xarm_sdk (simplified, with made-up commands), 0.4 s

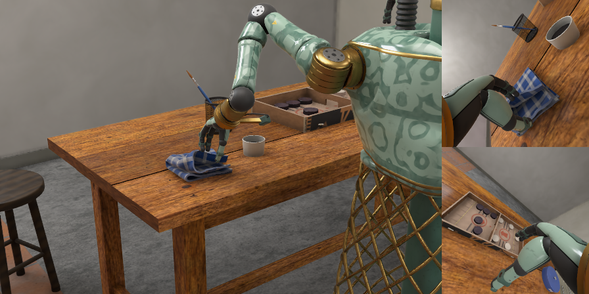R 369 -261 325, 0 0 -100, 99 -17 0, 81, tips 13 -10 103, 18 89 104, 3 90 105. L 308 353 65, 12 17 -98, -99 -5 -13, 46, tips 13 -10 105, 18 -68 106, 3 -69 105. Camera -924 923 580, 84 -41 -35, -44 -90 -2
right.set_servo_cartesian([369.1, -260.7, 324.9, -179.7, -0.1, 80.1])
right.set_gripper_position(850)
right.move_thumb(12.6, -10.3, 103.3)
right.move_index(17.8, 89.0, 104.3)
right.move_middle(3.4, 89.6, 105.3)
left.set_servo_cartesian([307.8, 353.1, 65.4, -172.3, 9.6, -86.0])
left.set_gripper_position(488)
left.move_thumb(12.8, -9.5, 104.5)
left.move_index(17.6, -68.2, 105.7)
left.move_middle(3.2, -68.6, 105.3)

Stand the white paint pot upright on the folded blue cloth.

right.set_servo_cartesian([369.2, -260.6, 324.9, -179.7, 0.0, 80.1])
left.set_servo_cartesian([306.7, 353.0, 76.1, -175.2, 5.1, -88.2])
left.set_gripper_position(493)
left.move_thumb(13.2, -8.9, 104.2)
left.move_middle(3.2, -68.7, 105.3)
